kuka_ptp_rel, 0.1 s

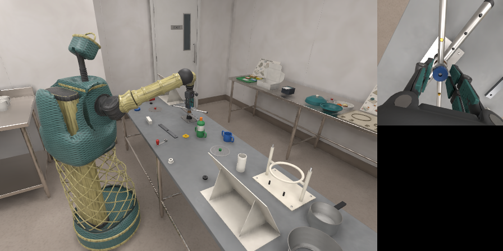R joints 118 40 45 85 115 68 131, 852 -335 141, 1 0 -100, -99 17 -1, 40. Torso joints 640. Base. Camera -819 -1341 930, 76 46 -46, 52 -85 1

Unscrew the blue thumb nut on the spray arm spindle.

PTP_REL {A1 0.87, A2 -0.67, A3 -1.63, A4 0.03, A5 1.27, A6 -0.87, A7 6.54}
